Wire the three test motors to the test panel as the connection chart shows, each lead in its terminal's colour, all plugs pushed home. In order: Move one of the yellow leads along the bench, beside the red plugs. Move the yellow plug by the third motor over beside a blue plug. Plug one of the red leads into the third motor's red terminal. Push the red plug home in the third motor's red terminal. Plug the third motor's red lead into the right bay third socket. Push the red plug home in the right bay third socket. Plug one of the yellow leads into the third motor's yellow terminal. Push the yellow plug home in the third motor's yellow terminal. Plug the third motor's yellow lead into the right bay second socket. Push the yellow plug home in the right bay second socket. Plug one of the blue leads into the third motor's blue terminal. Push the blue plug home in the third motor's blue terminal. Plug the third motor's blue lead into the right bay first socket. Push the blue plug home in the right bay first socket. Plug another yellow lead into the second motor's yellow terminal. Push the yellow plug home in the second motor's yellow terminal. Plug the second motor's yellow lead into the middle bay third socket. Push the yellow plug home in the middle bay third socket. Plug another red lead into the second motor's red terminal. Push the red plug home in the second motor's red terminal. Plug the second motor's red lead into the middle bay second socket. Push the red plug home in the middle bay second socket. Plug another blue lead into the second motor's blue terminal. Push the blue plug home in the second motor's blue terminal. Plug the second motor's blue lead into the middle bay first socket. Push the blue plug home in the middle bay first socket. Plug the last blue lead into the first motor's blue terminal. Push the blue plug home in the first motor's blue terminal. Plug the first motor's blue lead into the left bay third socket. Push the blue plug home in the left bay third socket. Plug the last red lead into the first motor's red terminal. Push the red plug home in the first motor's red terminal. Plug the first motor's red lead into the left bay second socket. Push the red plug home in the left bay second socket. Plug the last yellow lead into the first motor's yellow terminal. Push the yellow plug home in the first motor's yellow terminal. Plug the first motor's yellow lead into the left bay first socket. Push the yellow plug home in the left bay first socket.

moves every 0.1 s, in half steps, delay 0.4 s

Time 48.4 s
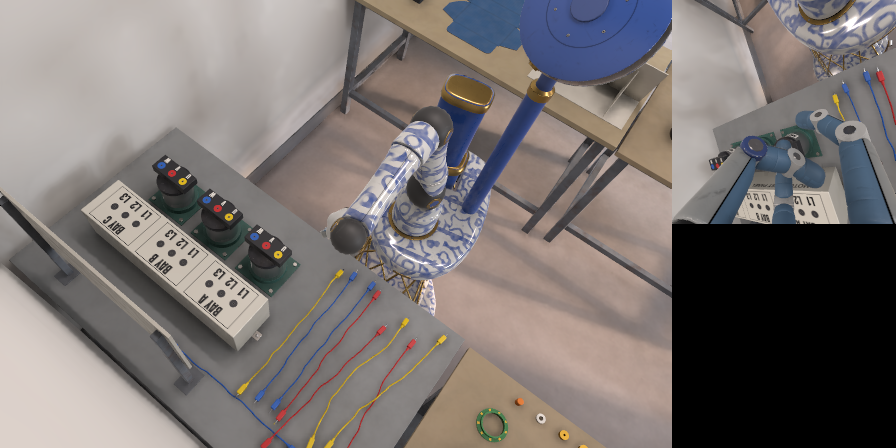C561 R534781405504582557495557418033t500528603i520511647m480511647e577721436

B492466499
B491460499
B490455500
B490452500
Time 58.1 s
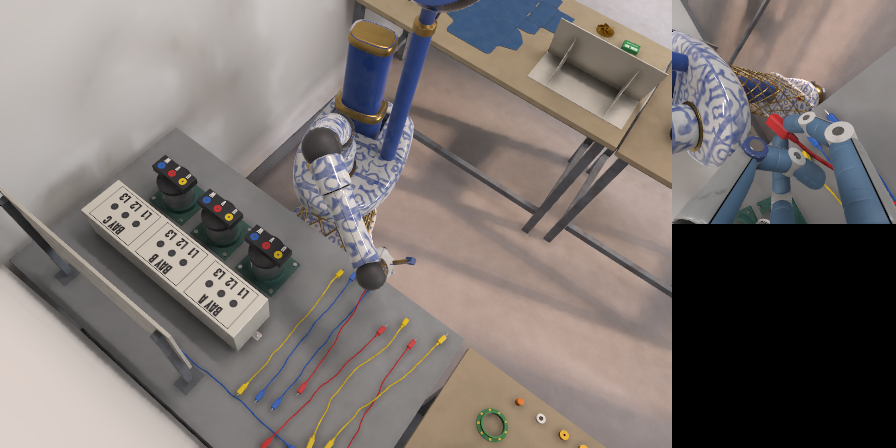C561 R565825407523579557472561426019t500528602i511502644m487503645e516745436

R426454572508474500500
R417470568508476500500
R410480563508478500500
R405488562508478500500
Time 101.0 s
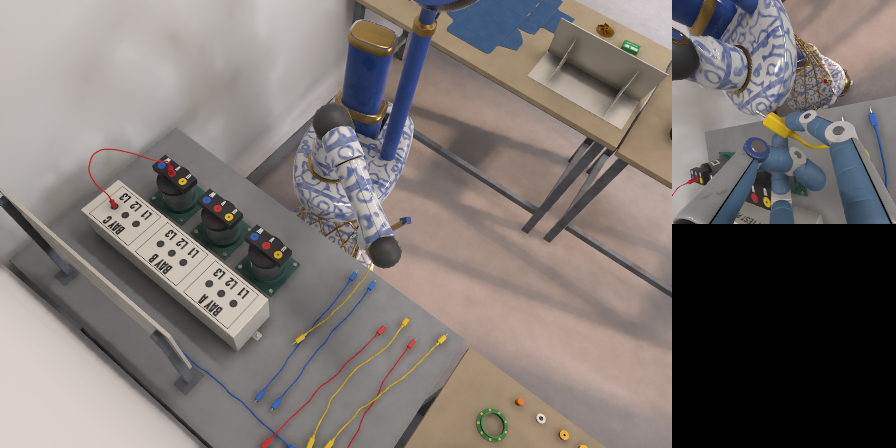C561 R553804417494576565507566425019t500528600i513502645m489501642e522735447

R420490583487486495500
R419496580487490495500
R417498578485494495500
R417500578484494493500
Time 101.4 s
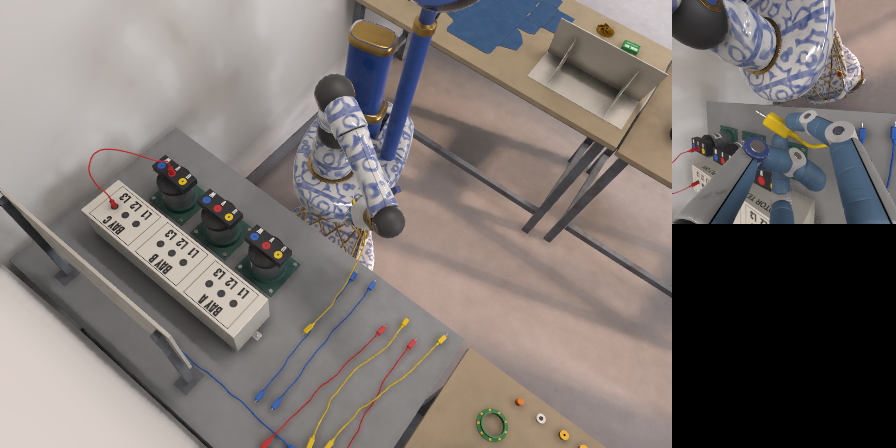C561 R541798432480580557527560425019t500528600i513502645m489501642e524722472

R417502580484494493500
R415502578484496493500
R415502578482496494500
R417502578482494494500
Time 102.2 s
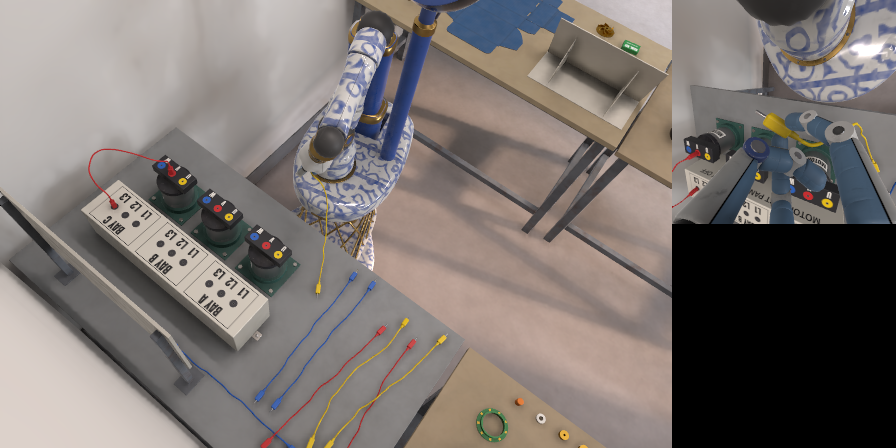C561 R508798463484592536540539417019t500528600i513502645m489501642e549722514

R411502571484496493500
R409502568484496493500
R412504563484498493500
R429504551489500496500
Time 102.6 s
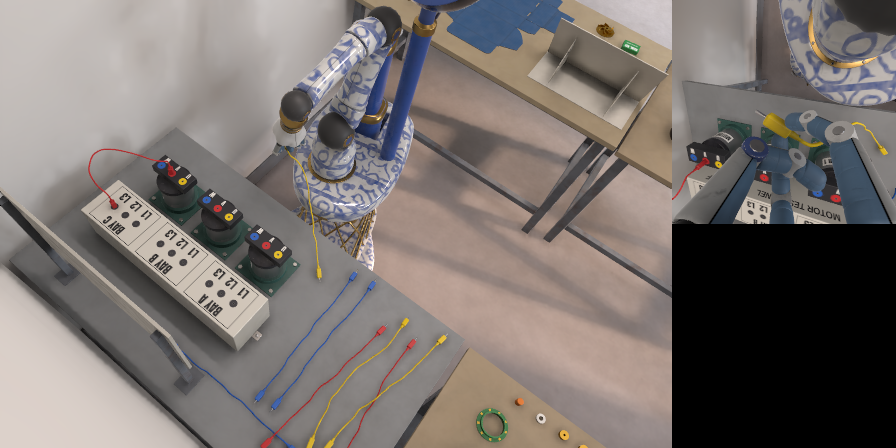C561 R489799481490597522546524415019t500528600i513502645m489501642e553725523

R449502536491500498500
R472500521
R488500509
hold
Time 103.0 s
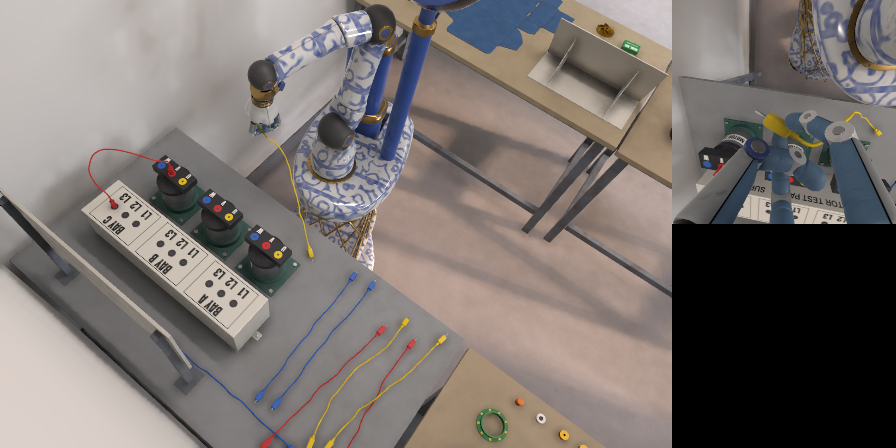C561 R473800492495599511549512414019t500528600i513502645m489501642e548723521

hold
hold
hold
hold
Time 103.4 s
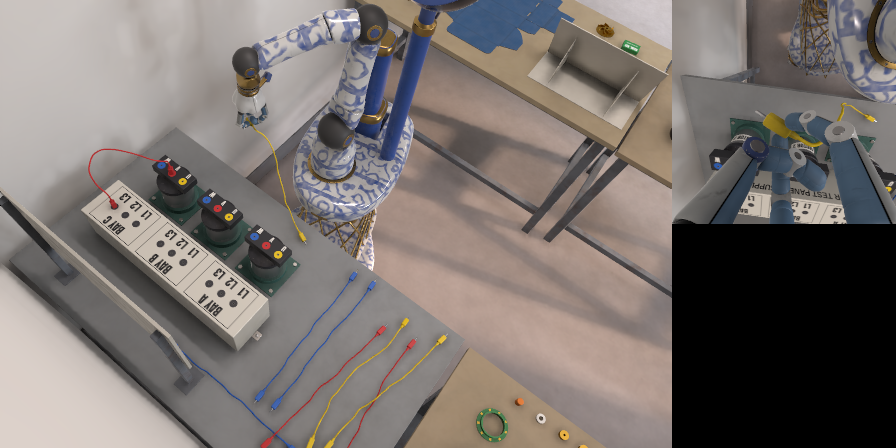C561 R466800497497600506549507413019t500528600i513502645m489501642e544722518

hold
R496500499
R480498502495504497500
R458498505488508492500
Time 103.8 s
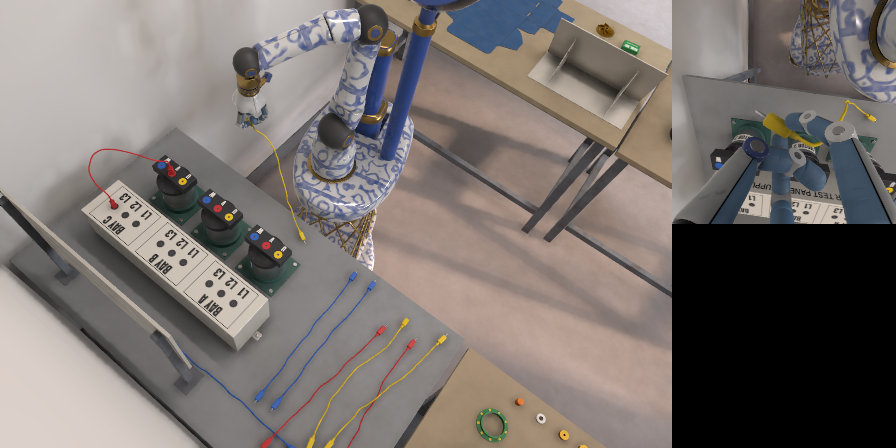C561 R466800497496600507549508413019t500528600i513502645m489501642e544722518

R436498508481514490500
R422498509477516489500
R418496510477518491500
R420496510478516493500
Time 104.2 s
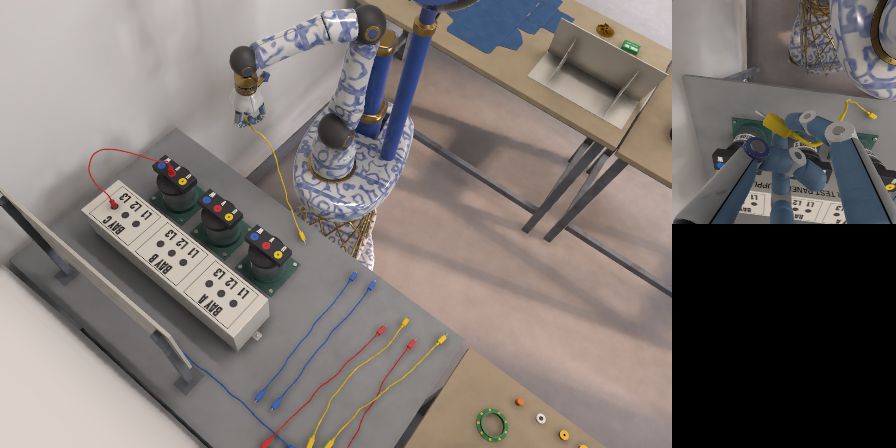C561 R461800498499600503547503412019t500528600i513502645m489501642e540720515

R434498509483514496500
R452500507487510499500
R477500505492506500500
hold
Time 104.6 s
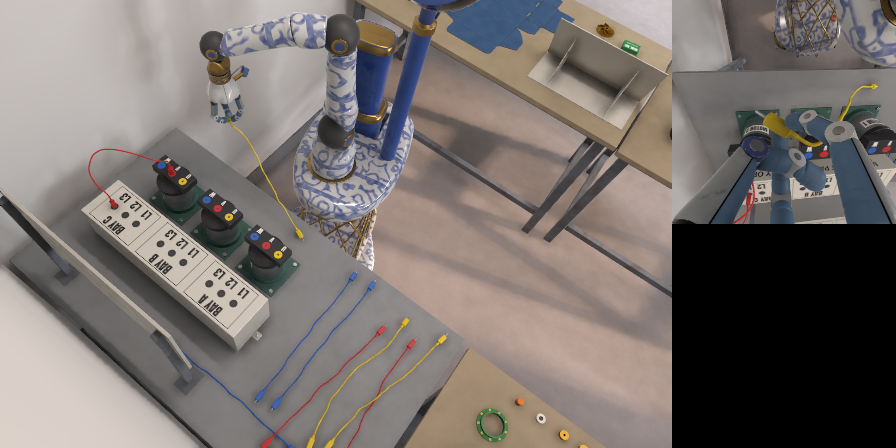C561 R447799499506599488537487408019t500528600i513502645m489501642e525718502

hold
R500498500
hold
hold
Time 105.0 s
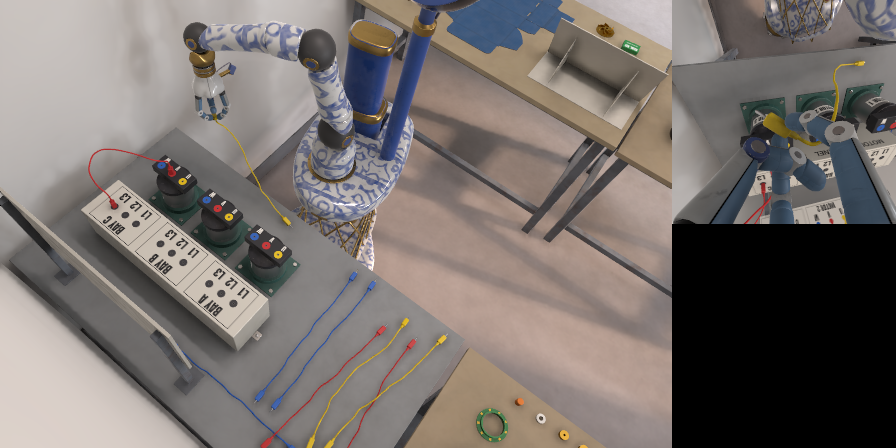C561 R439799500507598480531479407019t500528600i513502645m489501642e511720490

R472496502493506497500
R450496505487512495500
R459506499480516492500
R490514490474520494500
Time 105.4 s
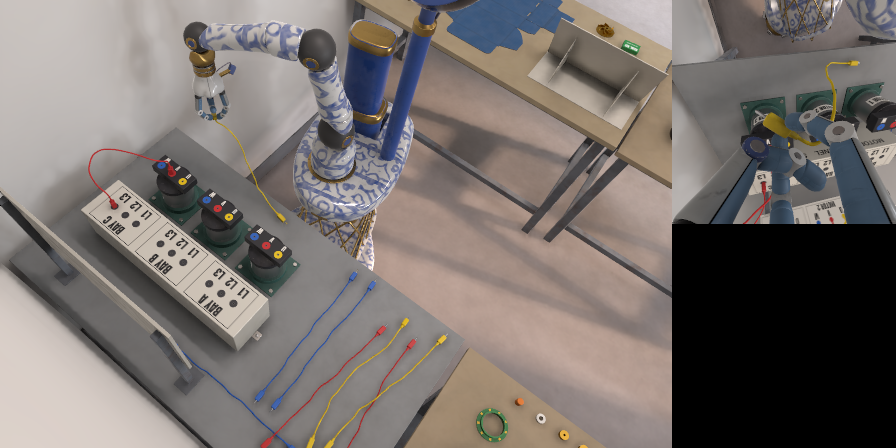C561 R439799500507598480531479407019t500528600i513502645m489501642e511720490

R504518483470526496500
R501520475470528496500
R496520472473528498500
R493518471473530500500
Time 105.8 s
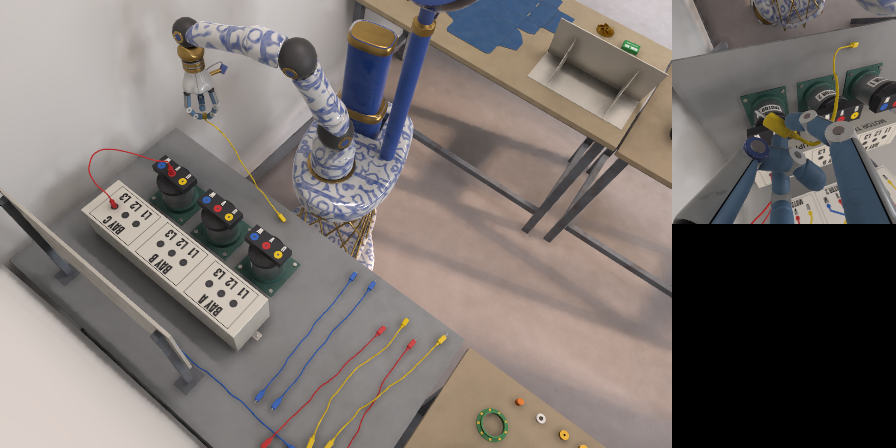C561 R432800499508594466520465408019t500528600i513502645m489501642e499724486

R493516471474530502500
R491516471474530502500
R491516471474530504500
R491516471474530504500
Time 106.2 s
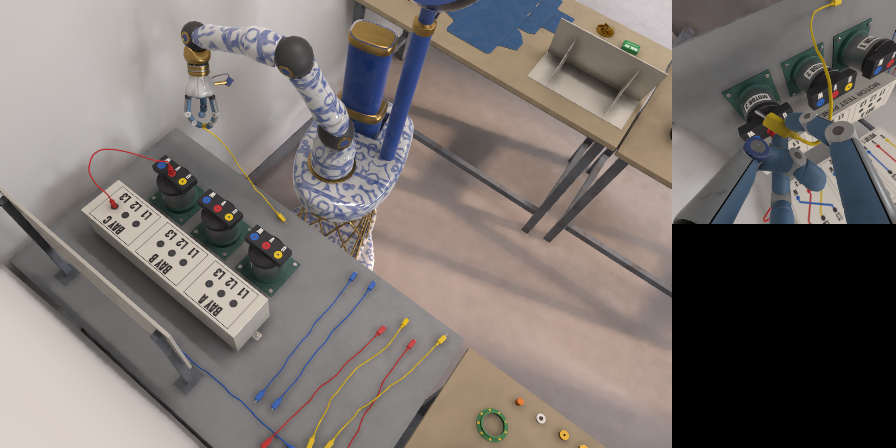C561 R431803494502586449503449414019t500528600i513502645m489501642e498725488

R491516469475530506500
R491516469477530507500
R491516469477530509500
R493516469476530510500
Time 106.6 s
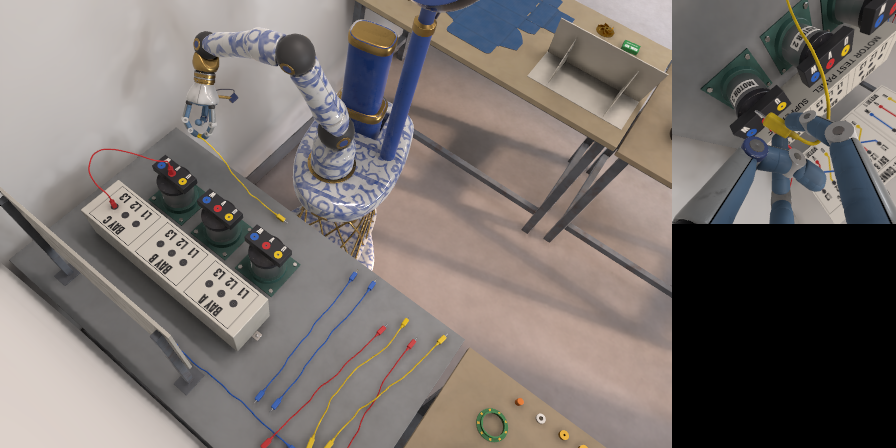C561 R429806487488575435486434427019t500528600i513502645m489501642e498724489

R491516467476530512500
R491516467478528513500
R493518467479528515500
R490518465479528515500
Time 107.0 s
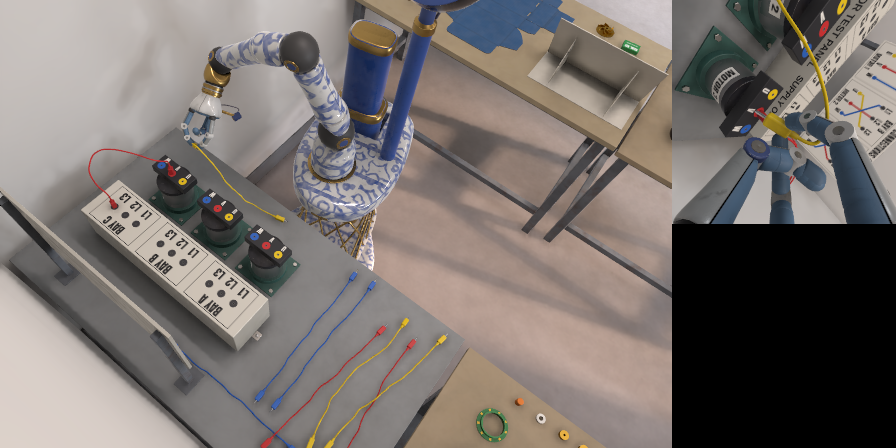C561 R426810479467559427475419446019t500528600i513502645m489501642e501723491

R483520459481524515500
R473522453485518514500
R471522453490510510500
R473516461494504508500
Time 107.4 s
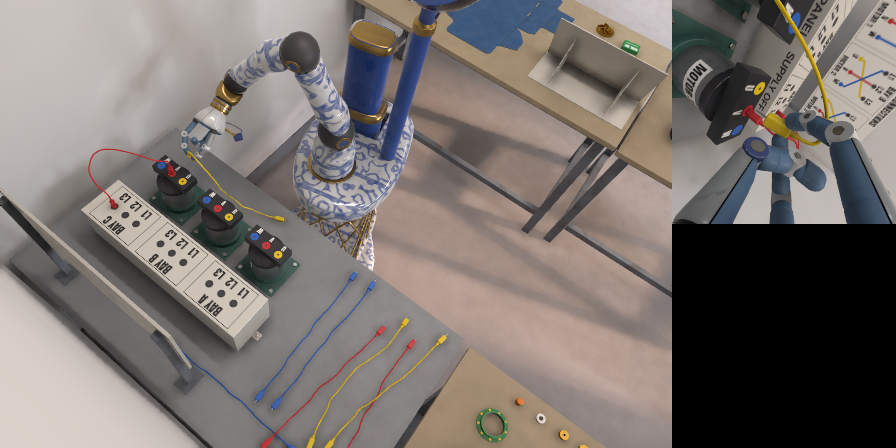C561 R423813472446543427474410466019t500528600i513502645m489501642e500723490

R483508477
R493502489
hold
hold
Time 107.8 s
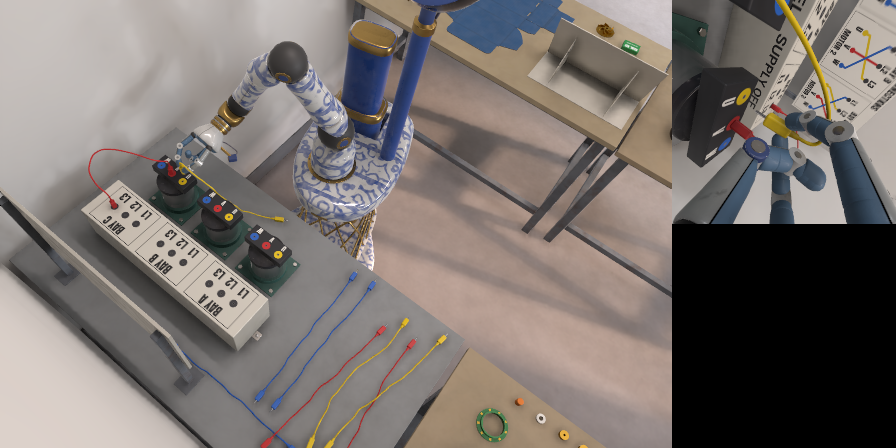C561 R417817464437533429478406475019t500528600i513502645m489501642e492728484

R501506504496500499500
R502514508490500500500
R500516508490500500500
R499514506492500502500
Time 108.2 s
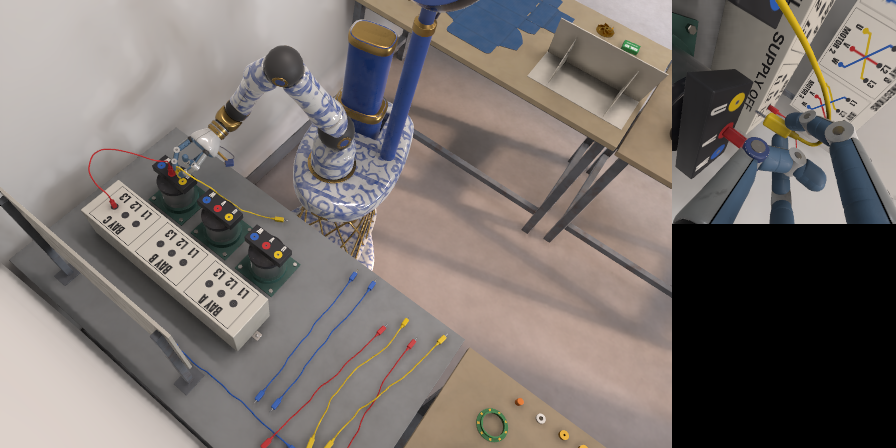C561 R416817462437532429479405476019t500528600i513502645m489501642e492728483

R501514504494500501500
R502516502
R500516500
R500518500
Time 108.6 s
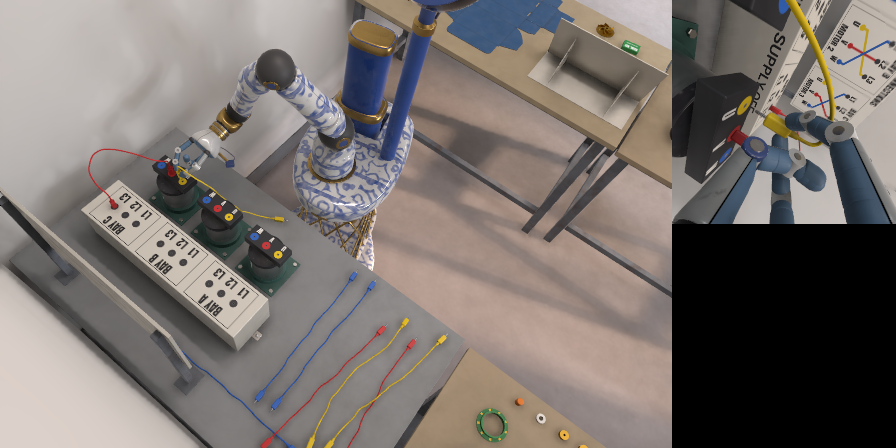C561 R416820464437528427479404482019t500528600i513502645m489501642e485732482

R500518500
R500516500
hold
R500502498
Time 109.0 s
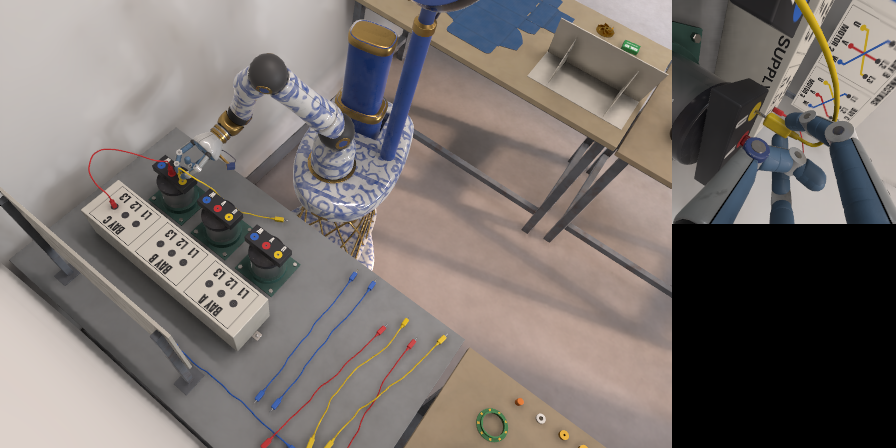C561 R417823464437526427479404483019t500528600i513502645m489501642e482734482

hold
hold
hold
Rt500500502i504503499m497502498
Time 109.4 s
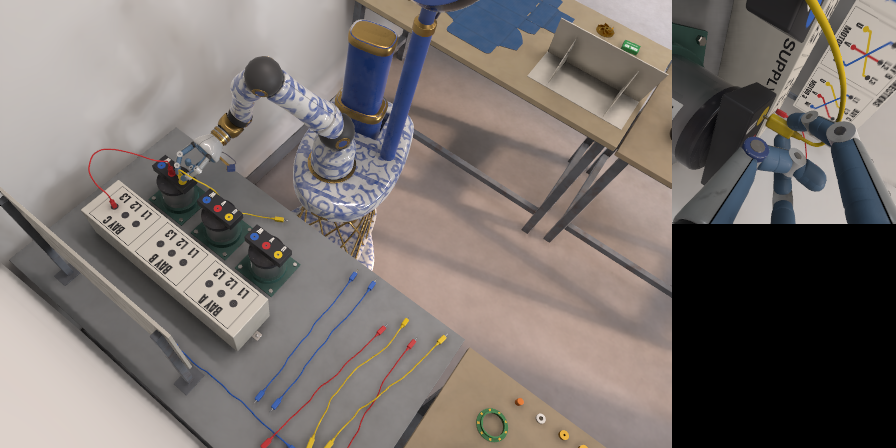C561 R417825464437526427479404483020t500528600i514504646m489504643e479736481

Rt500500499i507504499m493504499
Rm493504499
Ri507504499m493504499
Ri504504501m492506502
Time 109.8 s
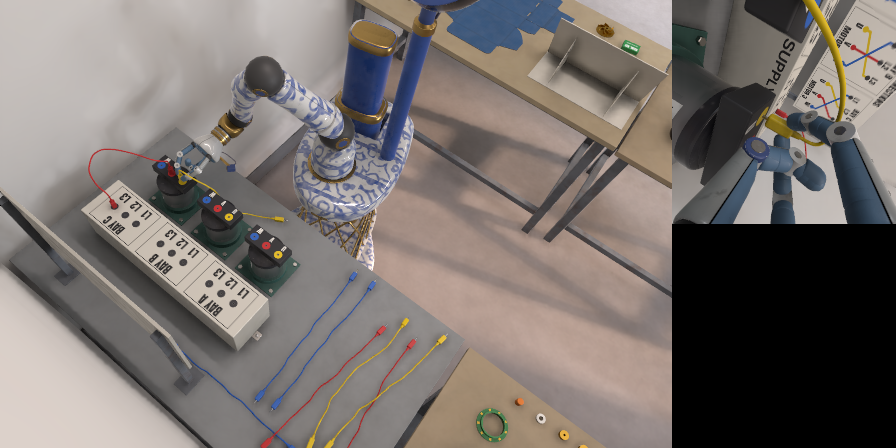C561 R417825464437526427479404483020t500528601i514504645m489504642e480736481

Rt500500501i501503502m496504504
Ri498502502m500502503
Rt500500502m502500503
Rt500500502i498501501m502500502
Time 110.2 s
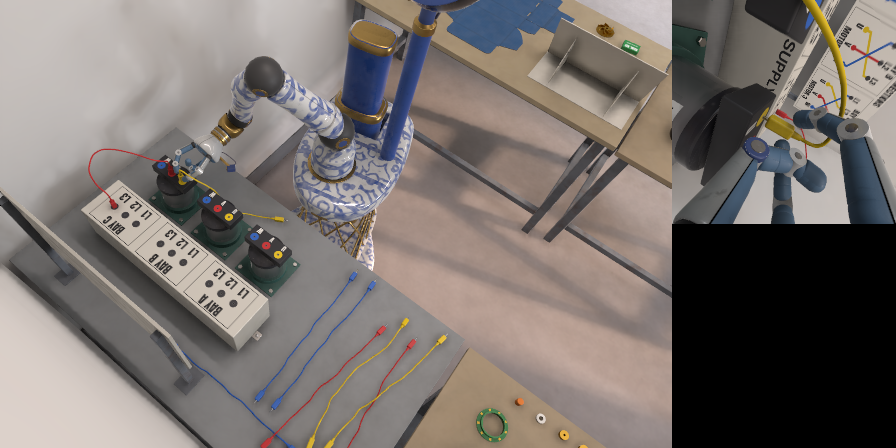C561 R417825464437526427479404483031t500528599i521508644m482508641e479736481

Rt500500502
hold
hold
R500498500507500494500
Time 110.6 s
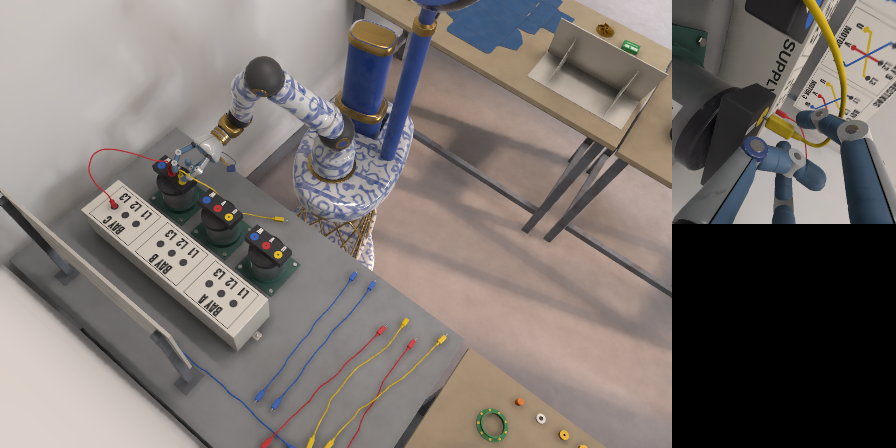C561 R417825464437527427479404483034t500528602i520511646m480511646e479736481

R500494500512500491500
R500492502514498491500
R498492502516498490500
R498492500516500488500
R500492498516500488500
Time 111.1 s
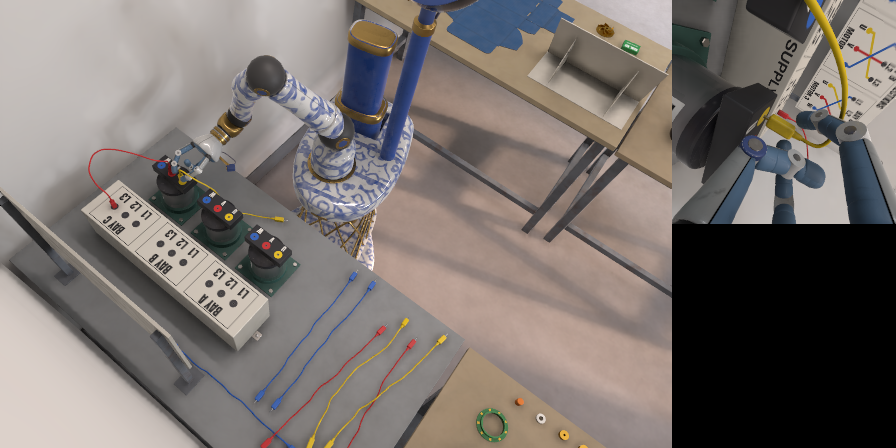C561 R417825464438532428476405479033t500528602i520512647m480511646e483734481

R500494498516500488500
R498494500518500488500
R500492500518500488500
R500492500516500490500
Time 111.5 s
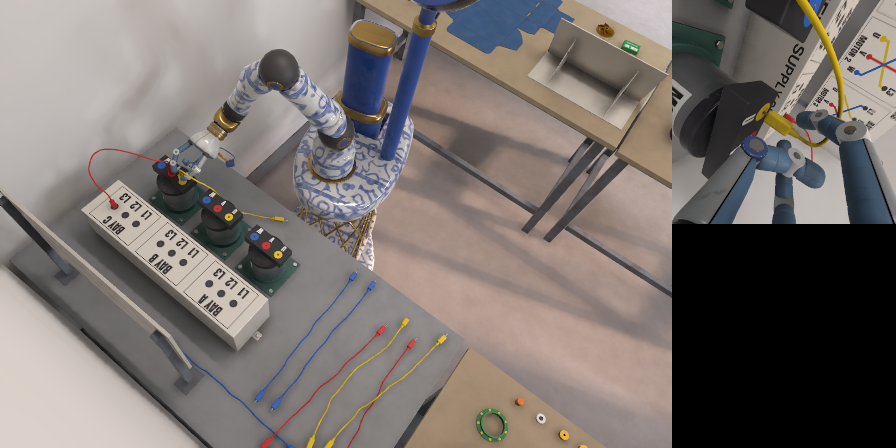C561 R417824464441542431470409470033t500528602i520512647m480511646e489730482

R500494500514500491500
R498494500512500491500
hold
hold
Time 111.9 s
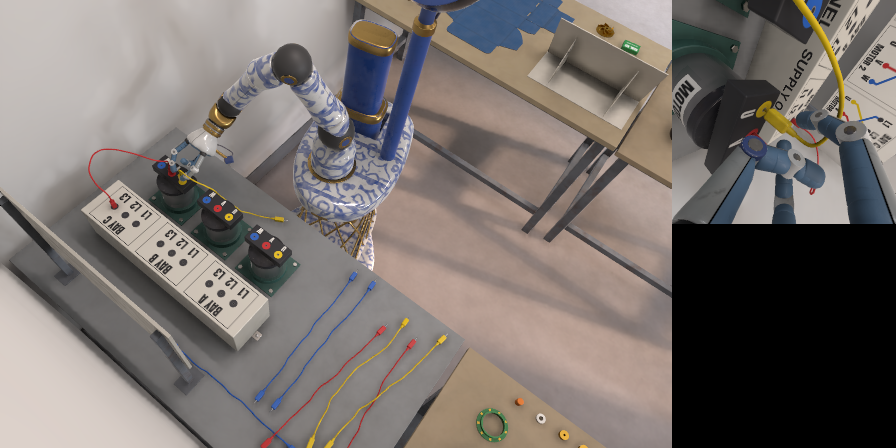C561 R417823464445555437463417459033t500528602i520512647m480511646e497726483

hold
hold
Ri492495500m507496501
Ri485491493m515492493
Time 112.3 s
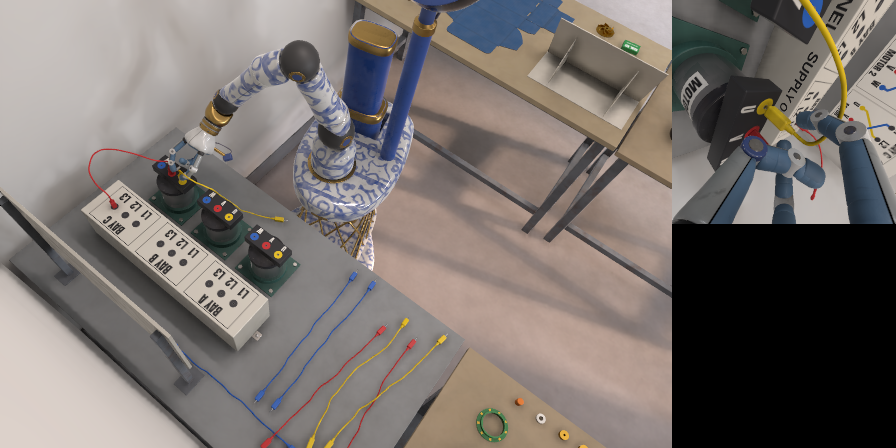C561 R416822464448562441459421454033t500528602i520512647m480511646e501724484

Ri485491492m515492492
Ri485492492m514492492
Ri486493490m514492490
Ri485494490
Rm514494490
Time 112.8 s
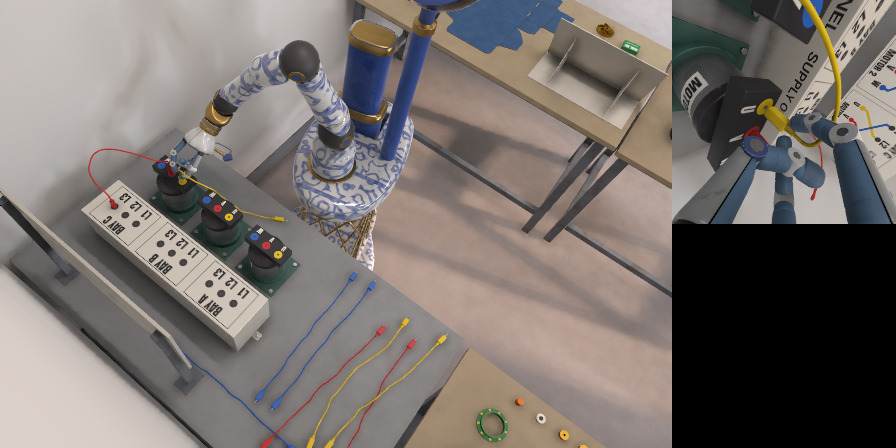C561 R416822464448562441459421454020t500528602i511506644m489506644e501724484

Rt500500498
Rt500499497
hold
hold
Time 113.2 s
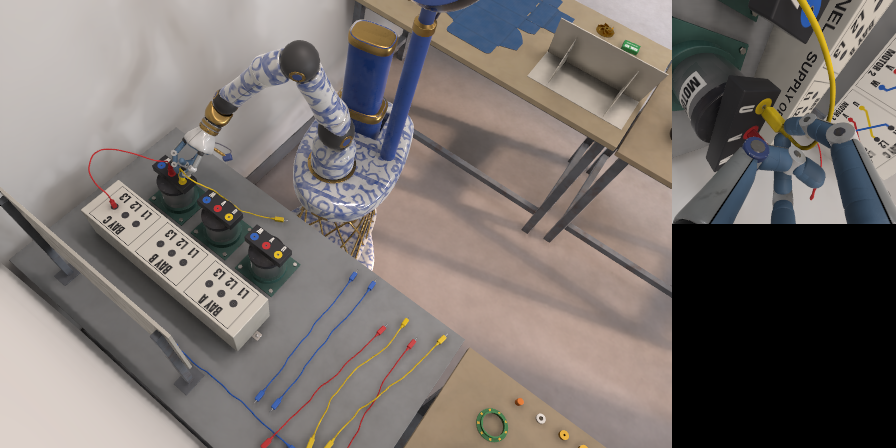C561 R416822464448561441459421454016t500528602i510503643m491503642e501724484

hold
R498508498
R495514497
R498524498
R500530500
R500530500t500501502
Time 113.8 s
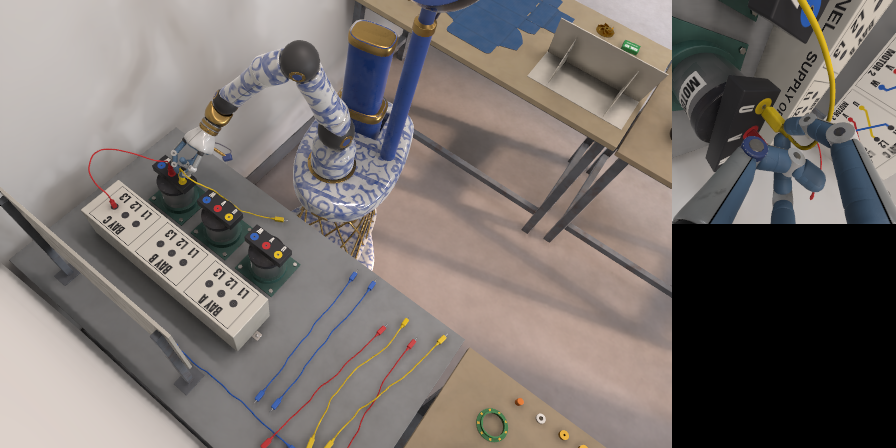C561 R416822464448561441459421454015t500527599i510503642m491503642e501724484

R498528500503500497500t500501500
R502526498t500500499
R503524497
R501514496
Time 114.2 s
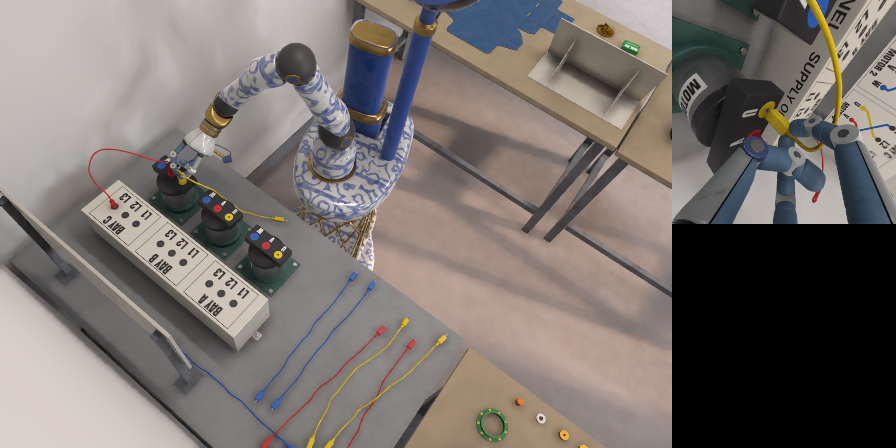C561 R416824464447560440460420455020t500527600i510510643m491509642e499725482

R497500495t500500501
R495490495
R495488497
R498490500
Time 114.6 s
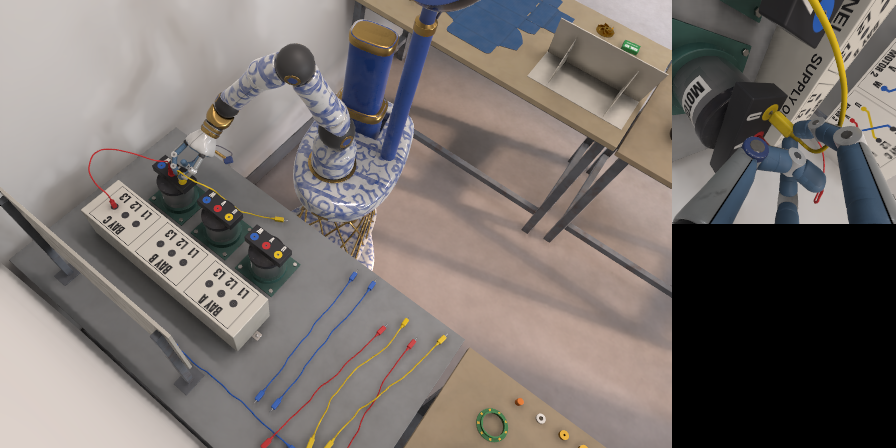C561 R417825464447561440460420455021t500527599i510511643m491510642e498725482

R498494500t500501502i485496491
Ri485498492m513498493
R500498502t500500499
Ri504503500m493504502
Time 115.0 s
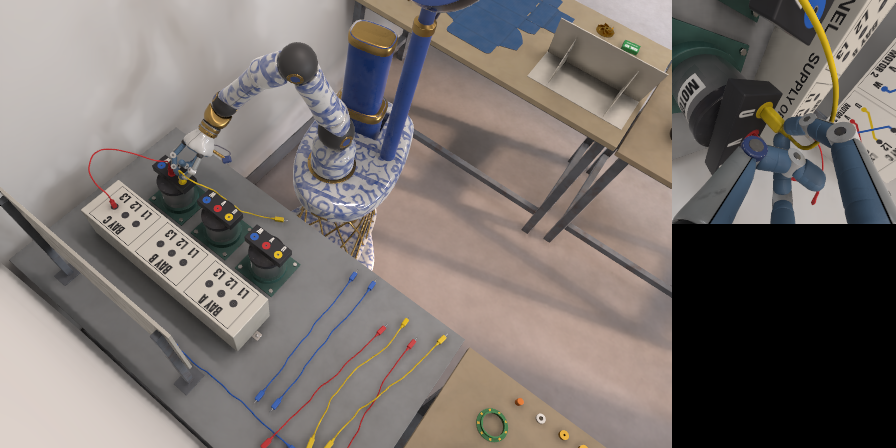C561 R416823463448562441459421454015t500528600i510502642m492501640e500724483

Ri507504499m493504499
hold
Ri507504499m493504499
Rt500500501i510507502m490507503
Ri506506504m493506505
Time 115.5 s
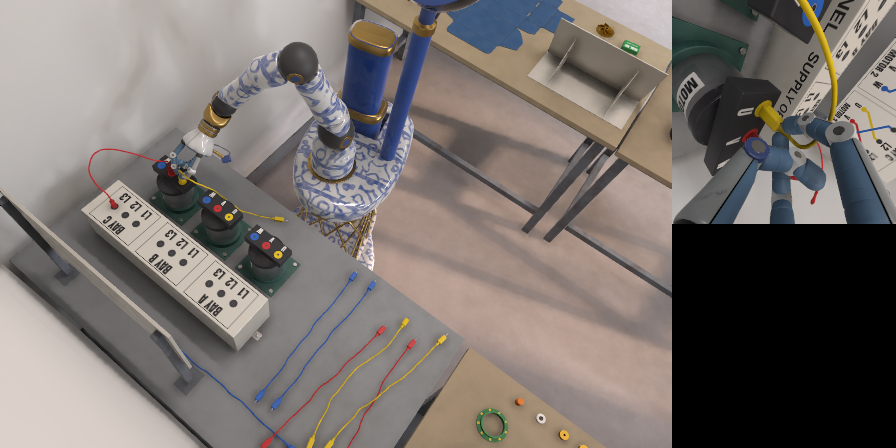C561 R416823463448562441459422454017t500528600i511502642m490501641e500724483

Rt500500502i501504504m499504504
Rt500500502i498502503m501502503
Ri499502503m501502503
hold
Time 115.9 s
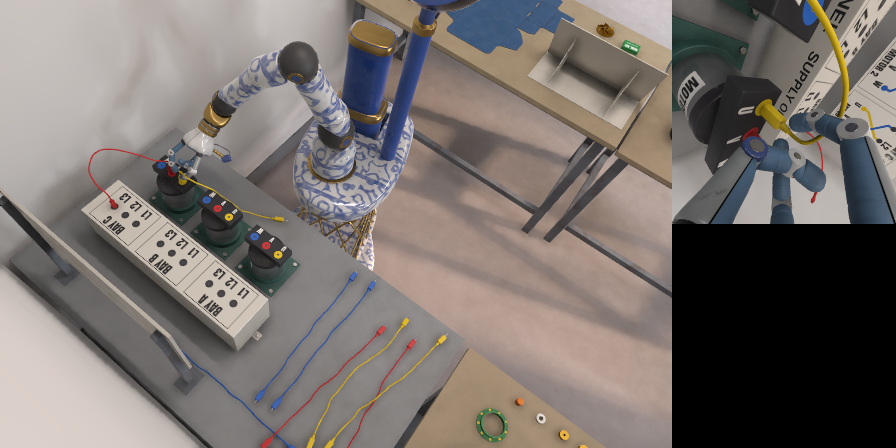C561 R416823463448562441459421454030t500528600i520507641m481507641e501724483

Ri500501501
hold
hold
hold
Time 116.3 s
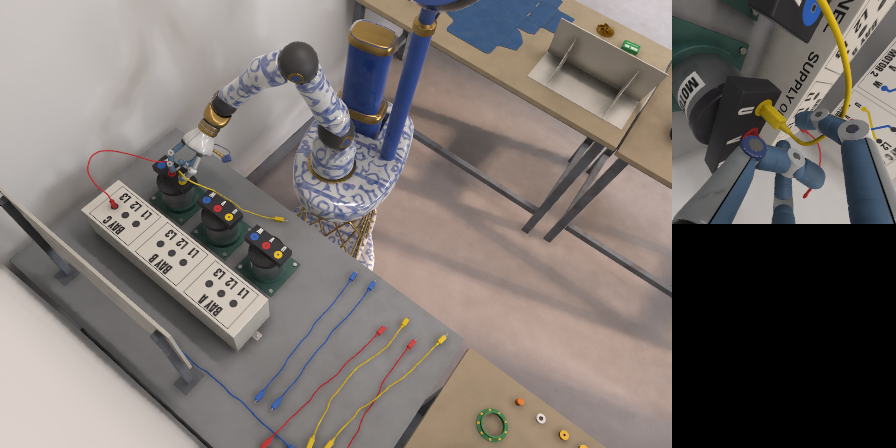C561 R416823463448562441459421454032t500528602i520510645m480510645e501724483

R514484515
R527466531502500498500
R537446539506500492500
R538438541513502487500
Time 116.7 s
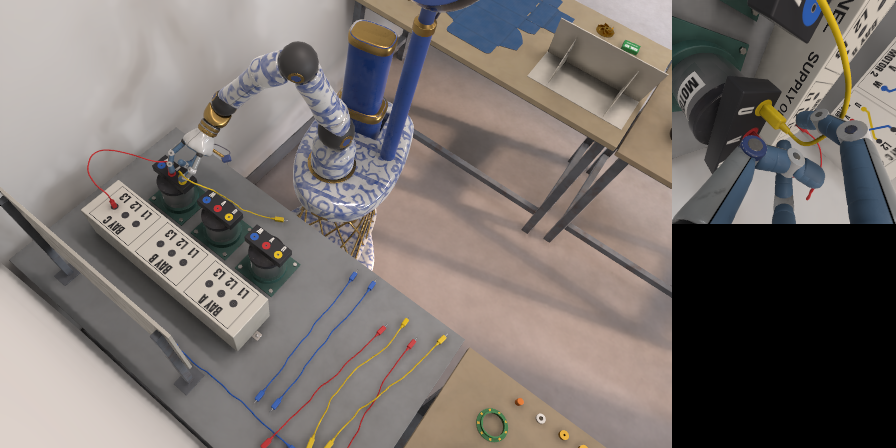C561 R416823463448562441459421454033t500528602i520511646m480511647e501724483

R533458540520506481500
R525488537524512478500
R515514531527516475500
R514530526527518473500
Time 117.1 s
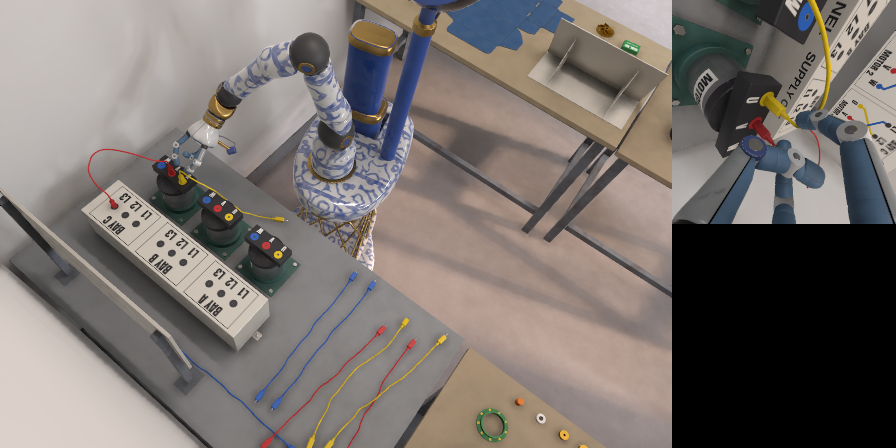C561 R422815469450565443456424451033t500528602i520511646m480511647e515719493

R515536521525520474500
R518536516523520472500
R525536511523520472500
R530534508521520473500
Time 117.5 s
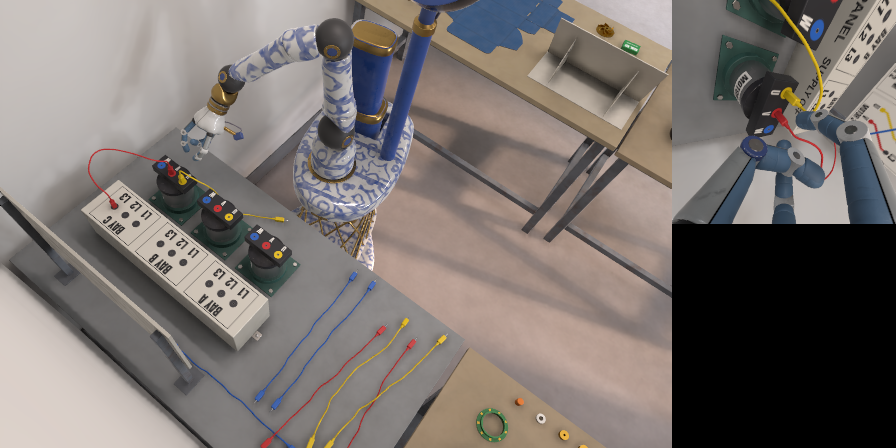C561 R427813476456579457443439445033t500528602i520511646m480511647e521718498

R539532499519522473500
R545530492518522471500
R550528485516522470500
R551526478514524470500
